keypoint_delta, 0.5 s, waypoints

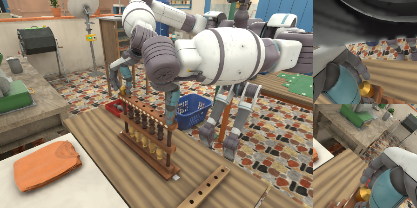R -153 341 759, 0 100 1, -81 0 59, 42, tips 21 26 153, 33 89 155, 8 88 154. L 48 342 535, 1 100 -1, -13 -1 -99, 41, tips 21 -27 153, 34 -88 155, 9 -88 154. Base. Camera 623, 0 49 87, 100 0 0

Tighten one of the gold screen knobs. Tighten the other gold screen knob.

R503499501504500557498501440t500500500i500500500m501500500 L502499499551500526448499477t500500500i500500500m500500500 B500500500
